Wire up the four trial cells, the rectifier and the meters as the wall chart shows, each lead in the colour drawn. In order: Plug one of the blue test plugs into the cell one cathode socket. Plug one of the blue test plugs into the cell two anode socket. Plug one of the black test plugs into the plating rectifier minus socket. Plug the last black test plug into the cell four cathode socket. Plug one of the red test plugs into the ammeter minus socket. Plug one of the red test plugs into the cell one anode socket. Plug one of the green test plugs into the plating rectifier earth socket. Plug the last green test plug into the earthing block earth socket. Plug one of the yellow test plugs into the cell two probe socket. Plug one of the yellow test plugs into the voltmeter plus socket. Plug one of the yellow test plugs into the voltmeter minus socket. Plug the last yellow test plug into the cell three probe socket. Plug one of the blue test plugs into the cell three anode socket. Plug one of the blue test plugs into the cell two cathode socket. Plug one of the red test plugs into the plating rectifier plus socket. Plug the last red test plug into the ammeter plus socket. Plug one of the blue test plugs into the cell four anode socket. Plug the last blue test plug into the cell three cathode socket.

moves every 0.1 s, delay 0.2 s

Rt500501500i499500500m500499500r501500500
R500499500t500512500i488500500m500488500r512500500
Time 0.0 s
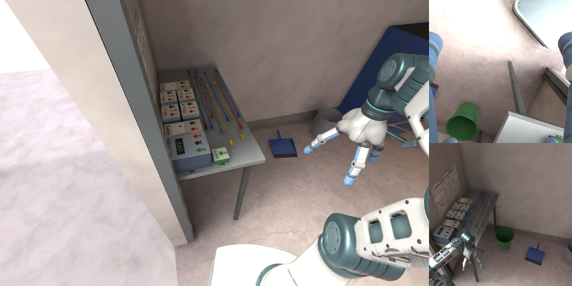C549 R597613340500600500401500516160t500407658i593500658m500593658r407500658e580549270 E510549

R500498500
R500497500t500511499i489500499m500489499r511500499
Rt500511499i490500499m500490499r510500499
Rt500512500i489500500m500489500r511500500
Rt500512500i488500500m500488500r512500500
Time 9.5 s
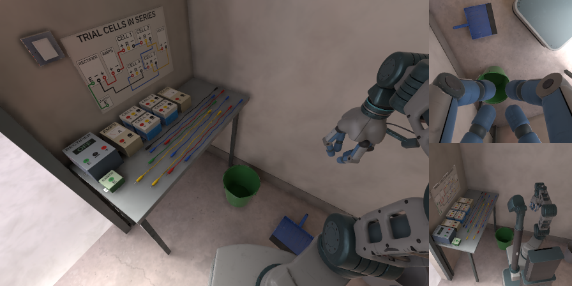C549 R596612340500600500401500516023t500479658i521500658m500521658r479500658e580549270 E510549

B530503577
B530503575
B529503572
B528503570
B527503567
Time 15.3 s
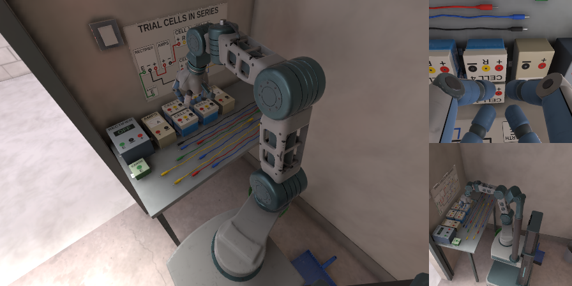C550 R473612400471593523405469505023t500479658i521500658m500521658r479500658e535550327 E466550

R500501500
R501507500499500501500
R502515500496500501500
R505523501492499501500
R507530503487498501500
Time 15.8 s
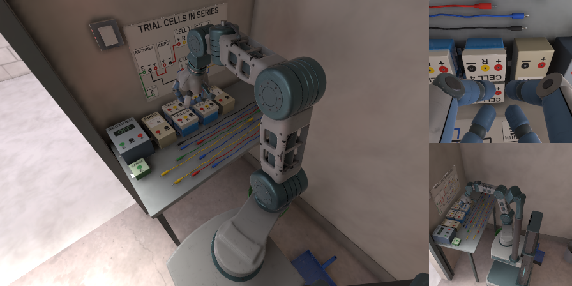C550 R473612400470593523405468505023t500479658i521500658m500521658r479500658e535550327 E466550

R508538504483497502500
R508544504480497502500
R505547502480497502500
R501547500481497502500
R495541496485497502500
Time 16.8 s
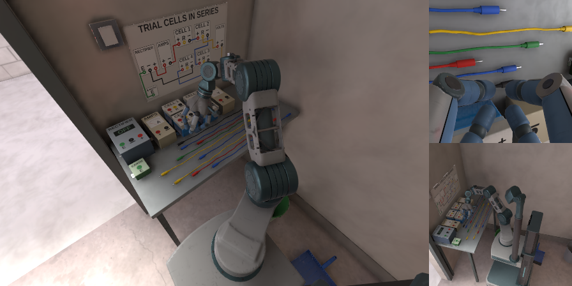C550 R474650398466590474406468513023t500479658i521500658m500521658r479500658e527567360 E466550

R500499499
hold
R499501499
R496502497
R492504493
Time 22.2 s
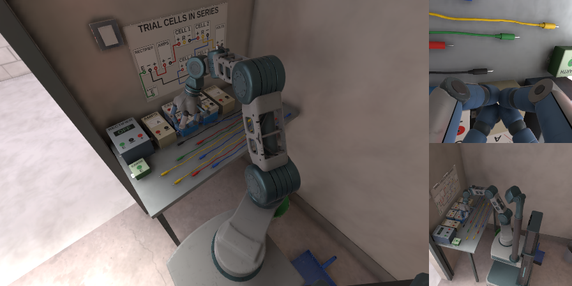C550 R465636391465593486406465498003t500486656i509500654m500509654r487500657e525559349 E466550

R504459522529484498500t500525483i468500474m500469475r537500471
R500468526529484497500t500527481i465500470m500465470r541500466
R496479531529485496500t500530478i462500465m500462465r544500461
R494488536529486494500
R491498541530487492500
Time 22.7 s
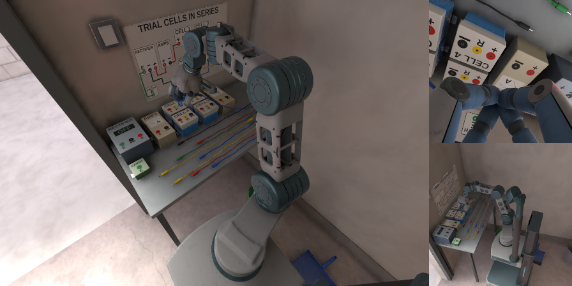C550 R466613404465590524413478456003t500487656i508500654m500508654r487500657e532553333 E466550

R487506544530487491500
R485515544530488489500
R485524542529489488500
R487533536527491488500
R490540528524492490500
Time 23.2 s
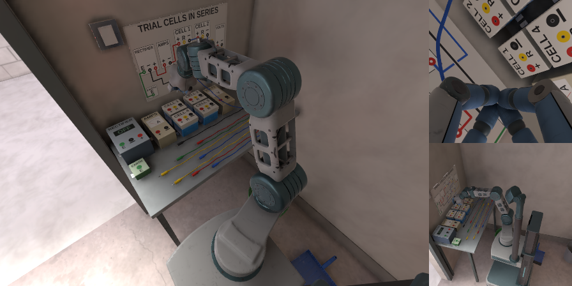C550 R460615427467573560427520434002t500487656i508500654m500508654r487500657e527553332 E466550

R493543518519494492500e482520514
R496542510514496493500
R498537505511498495500
R497531503508498496500t500528480i464500468m500465469r542500464
R498523502506499497500t500525482i468500473m500468473r538500469
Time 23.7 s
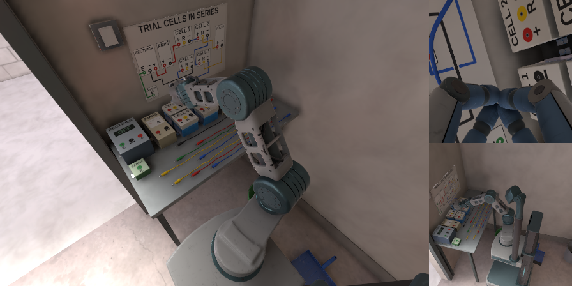C550 R456634439469554578441553440002t500487656i508500654m500508654r487500657e517562340 E466550

R500516502504499498500t500520487i474500480m500474481r532500477
R500510501t500515491i481500487m500482487r525500484
Rt500513492i483500489m500484489r522500486
R500500500
hold
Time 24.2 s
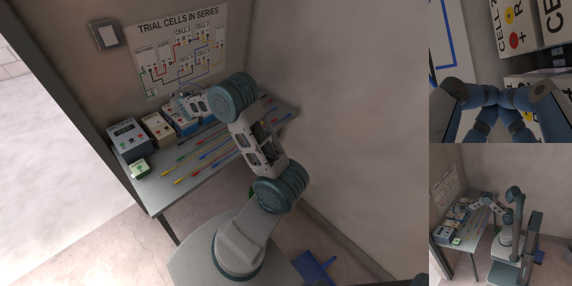C550 R456643440469549582444560443003t500487656i509500655m500509654r486500657e512568343 E466550

hold
hold
R501501500501500497500
R501502500502500495500
R500503500
R500503500501500499500
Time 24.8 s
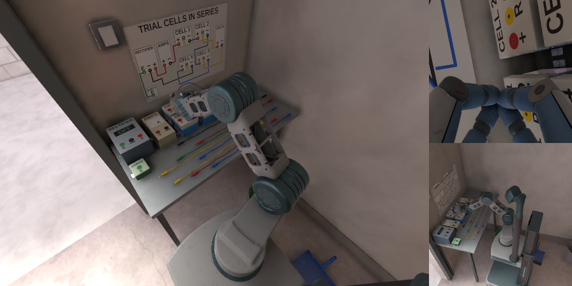C550 R456643440470549582445561443004t500486656i509500655m500509654r486500657e511568343 E466550

R501503500
R500503500
R500503500
R500503500
R500503500
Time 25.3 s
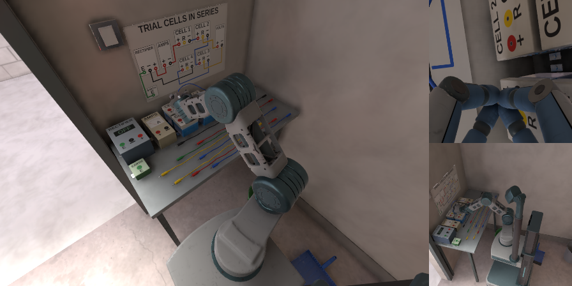C550 R456645440471548583447564444004t500486656i509500655m500509654r486500657e510569344 E466550

Rt500515491i481500487m500481487r525500484
Rt500518489i476500483m500476483r529500480
Rt500521487i472500479m500472479r533500476
Rt500524484i468500474m500468475r537500471
Rt500527481i465500469m500465470r541500466
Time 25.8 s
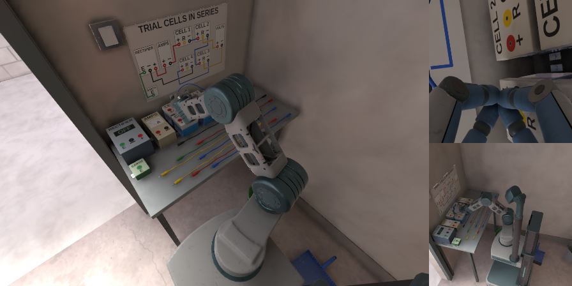C550 R456645440471548583447564445003t500487656i509500654m500509654r486500657e509569344 E466550

Rt500530478i462500464m500462465r544500460
R500504500i462500465r544500461
R500505500
hold
R500505499
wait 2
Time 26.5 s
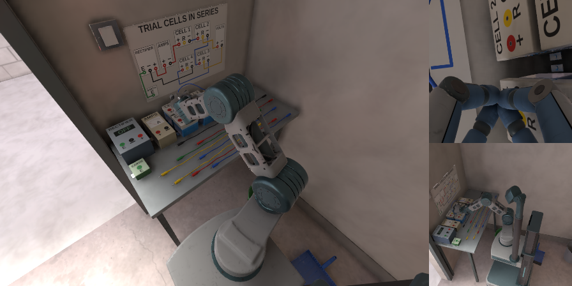C550 R456645441471547583447564445002t500487656i508500654m500508654r487500657e509569344 E466550

hold
R500501500
R500497500500500500500
R499496500500500500500
R498497499499500500500t500526482i467500472m500468472r539500468
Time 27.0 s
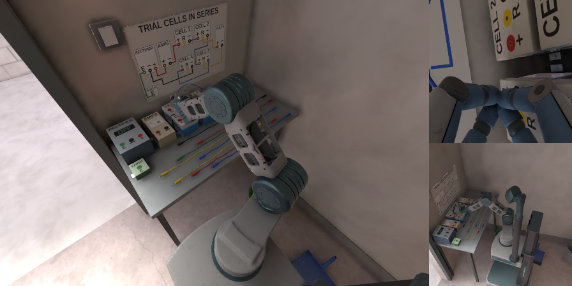C550 R456645440471548583447564445002t500487656i508500654m500508654r486500657e509569344 E466550

R498500499t500521487i473500480m500474480r533500476
R499502500t500516491i481500487m500481487r525500483
R500503500t500513492i483500489m500484489r522500486
R500503500t500513493
R500503500
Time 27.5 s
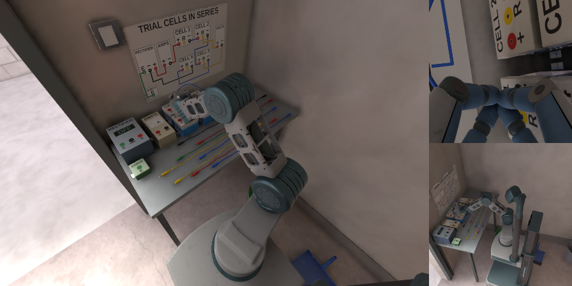C550 R455645440471548583447564444003t500487656i509500654m500509654r486500657e509569344 E466550

R500502500
R500502500
hold
hold
R501500500494500498500t500519488i475500482m500476482r530500479
R502499499489500496500t500525483i467500473m500468474r538500470
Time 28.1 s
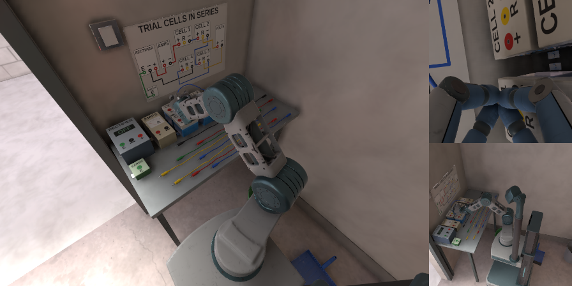C550 R455646440471548583447564444004t500486656i509500654m500509654r486500657e509569344 E466550

R502498499487501495500
R502499498487501495500t500520488i474500481m500475482r532500478
R500501499491500497500t500516491i479500486m500480486r527500482
R500503499t500518490i477500484m500477484r530500480
R500506499t500521486i472500478m500472479r535500474
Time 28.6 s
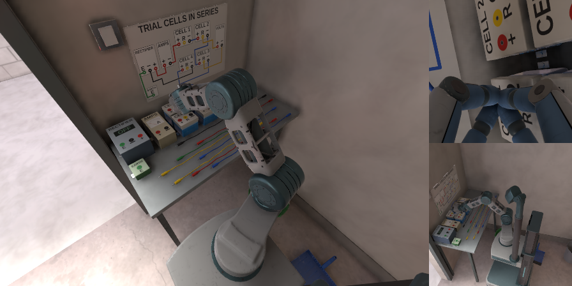C550 R456645439475563574450557435002t500487656i509500654m500508654r486500657e510566345 E466550

R501509499t500525483i467500472m500467473r539500468
R501510499t500528480i463500467m500464468r543500463
R501509499t500531476i460500461m500460462r546500456
R501510499t500534473i457500455m500458456r549500450
R501510499m500458456
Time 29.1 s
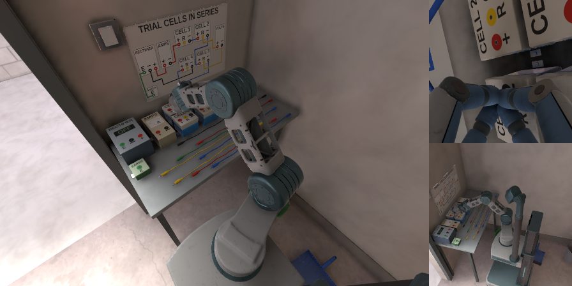C550 R456647439475565572450555433002t500487656i508500654m500508654r486500657e510566346 E466550

hold
hold
R500510499
R499511499
R500512498
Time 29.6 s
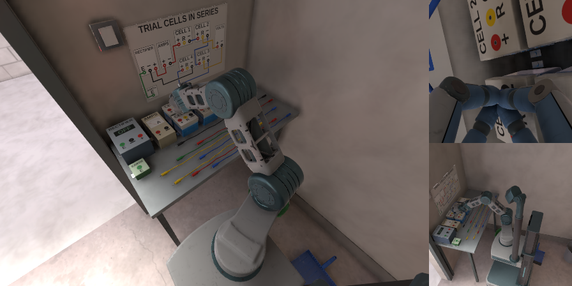C550 R456647439475564573450556434001t500487655i508500654m500508654r486500657e510566346 E466550

hold
R501510499
R501508499
hold
R500508499
hold
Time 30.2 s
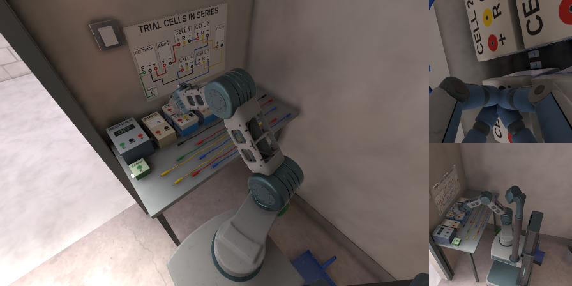C550 R456648439475564573450556434001t500487655i508500654m500508654r486500657e510567346 E466550

hold
R500510499
R500511499
R500508499499500499500
R500504500
R500501500499500500500
R500499500i458500456m500459457
R500499501500500500500t500526482i466500470m500467471r541500465
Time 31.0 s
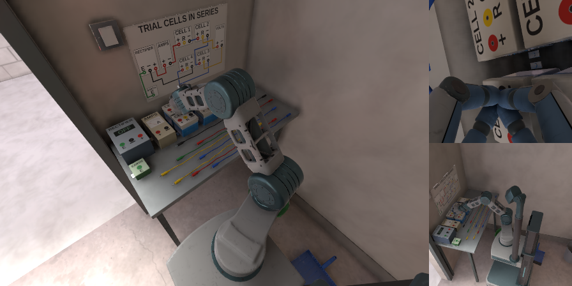C550 R456648439476564573450556434001t500487655i508500654m500508654r486500657e509567346 E466550

Rt500509495i489500492m500490493r518500488
Rt500496501i508500502m500509503r498500499
Rt500494502i510500503m500510503r495500500
Rt500493502m500509503r495500501
R501499501t500494502m500505502r494500502
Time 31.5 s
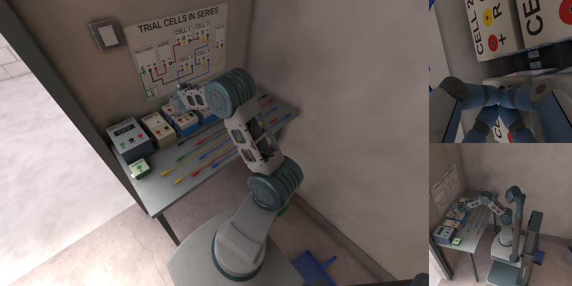C550 R456648439476564573450556434003t500487656i510500654m500509654r486500657e510566346 E466550

hold
R500499500t500501500i502500501m500503501
R500498500m500503502
R500496499t500499500i503500501m500506502r497500501
R502494493500501501500t500498500m500503500r499500500
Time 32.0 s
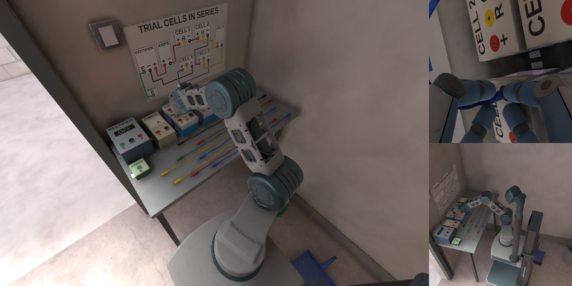C550 R456647439476564573450556434019t500480658i518500657m500517657r479500658e510566345 E466550

R505492486499502502500i502500500
R507486480496506505500r501500499
R508480478493512508500
R511476479491518513500e513487481
R515476483489523516500e515490483
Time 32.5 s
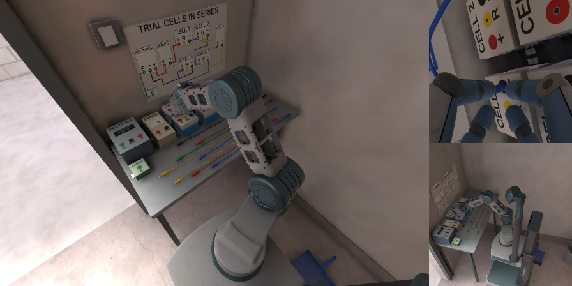C550 R458643434476565572445553435024t500479658i521500658m500521657r478500658e513563341 E466550

R527481493487529518500
R535488503486532520500
R542495511487534520500
R546498515489535519500
R548502517490536518500
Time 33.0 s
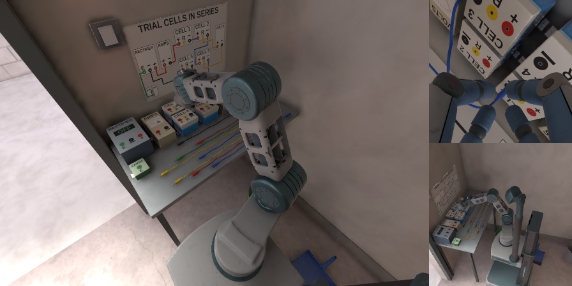C550 R468633427486573567414524456024t500479658i521500658m500521657r479500657e521557335 E466550

R549504519492537518500
R550505520493537516500
R549506519494537515500
R548508519496538514500e507512518
R549509519497539514500
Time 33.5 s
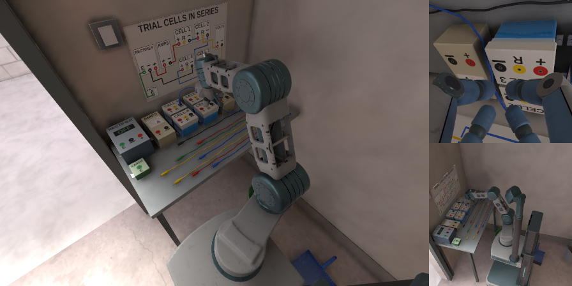C550 R493634436500582557403487518024t500479658i521500658m500521657r479500657e526558340 E466550

R550510519499539513500
R548511520500539511500
R547513519501540510500
R547515519502540509500
R544516517503537507500
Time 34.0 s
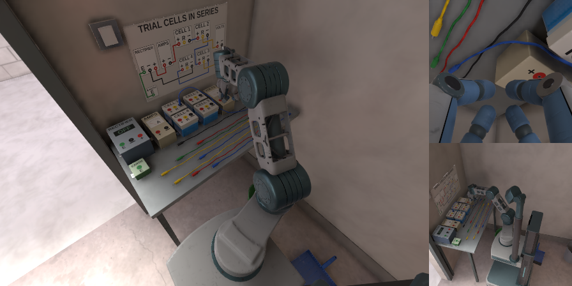C550 R520638446515588546444469577024t500479658i521500658m500521657r479500657e529565352 E466550

R539518516504532506500
R530521513504526504500
R524524510504520502500
R514522508503513501500e501519513
R509516505502508501500
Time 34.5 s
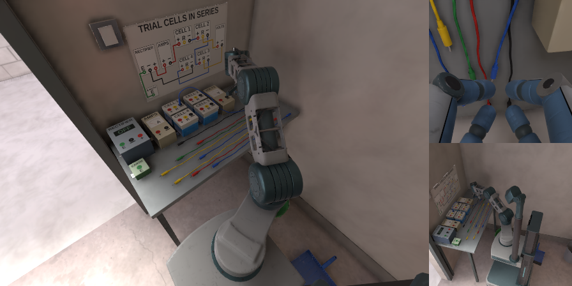C550 R544648456530589533513462592024t500479658i521500658m500521657r479500657e530575366 E466550

R505509502
hold
hold
hold
hold
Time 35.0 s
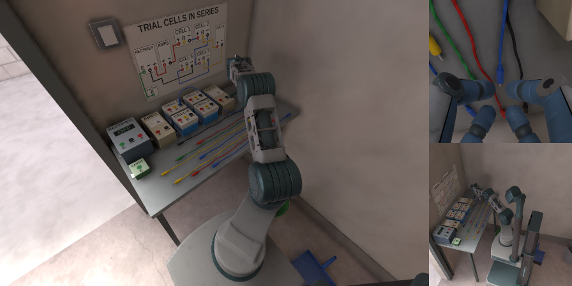C550 R549656458533589531526460588024t500479658i521500658m500521657r479500657e530581370 E466550

R504501502
R508503505
R511506507500501500500
R511509507
R508511506
R503512504
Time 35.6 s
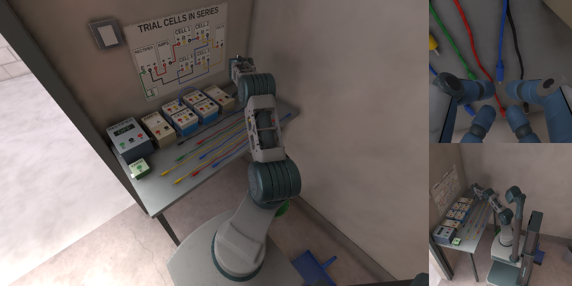C550 R552657460533589531526459588024t500479658i521500658m500521657r479500657e531582372 E466550

R500514502
R499514502
R500513502
R499510501t500505500i495500500m500495500r505500500
R499507500
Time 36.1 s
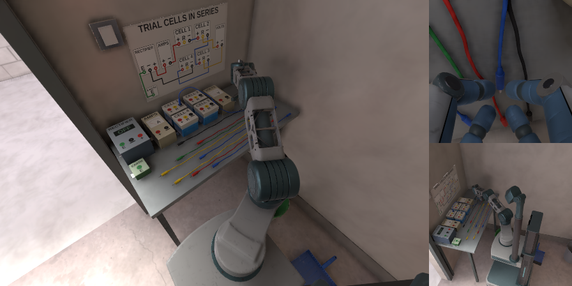C550 R554664462533589531526459588024t500479658i521500658m500521657r479500657e532586375 E466550

R500505500t500505500i495500500m500495500r505500500
R500503501t500502499i497500499m500498499r502500499
R500502501t500506497i491500496m500491496r509500496
R500502500t500503499i495500498m500496498r504500498
R500502500t500506497i491500495m500492496r508500496
